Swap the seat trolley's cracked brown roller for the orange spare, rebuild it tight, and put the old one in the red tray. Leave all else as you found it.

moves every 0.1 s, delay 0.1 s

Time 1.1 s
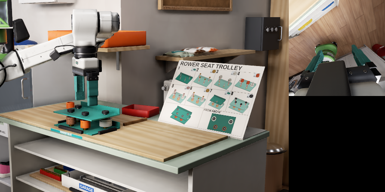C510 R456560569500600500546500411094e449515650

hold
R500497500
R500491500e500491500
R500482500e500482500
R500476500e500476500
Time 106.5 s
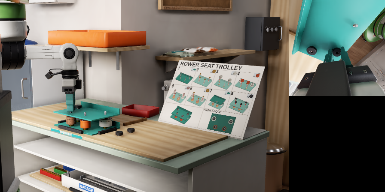C510 R425591687500600500510500400027e343532678

R500497500500442500500
R500497499500442500500e501503500
R500497499500442500500
R500497499499443500500e499505499
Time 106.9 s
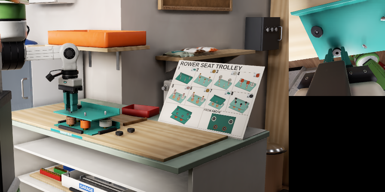C510 R425591687500600500574500433027e343535678

R500497499499442500500
R500497499500442500500e501504500
R500497499500442500500
R500496499500442500500e501505500
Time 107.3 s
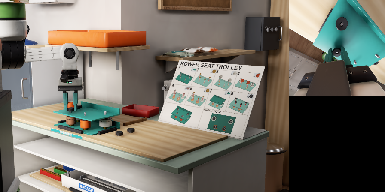C510 R425591687500600500598500519027e343538678

R500496499500442499500e501504499
R500497500500442499500e499506498
R500500500500446500500
R500500500500465500500
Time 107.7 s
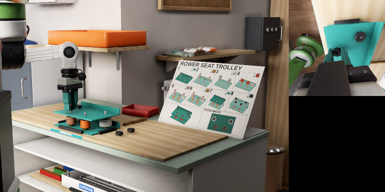C510 R425590687500600500552500586027e343540677

hold
R500500500500498500500
hold
hold
R500497500500501500500
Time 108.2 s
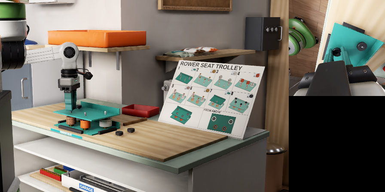C510 R425590687500600500523500597027e344542677

R500494500500502500500
R500492499500505500500
R500493499500508500500
R500494500500510500500
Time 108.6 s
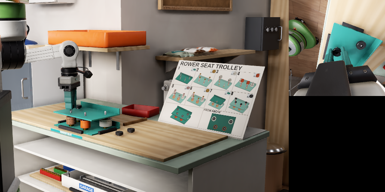C510 R425588687500600500526500597027e344541677

R499494502500512500500
R496494509500520500500e497490500
R493494518500529500500e496484500
R489495527500539500500e493475499
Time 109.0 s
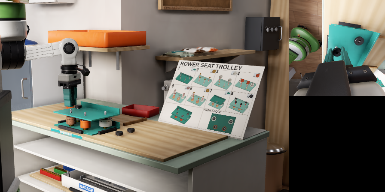C510 R424586689500600500545500589027e343538678

R487496533500545500500e492477498
R485496535500548500500e495486498
R485498536500549500500e498495499
R485500536501549500500e500497500
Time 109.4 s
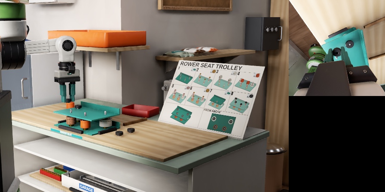C510 R419584702500600500588500547027e341530677

R485501536501549500500e501495501
R486502535501550500500e503497502
R487506533500551500500e505501503
R488513530501551500500e504503502
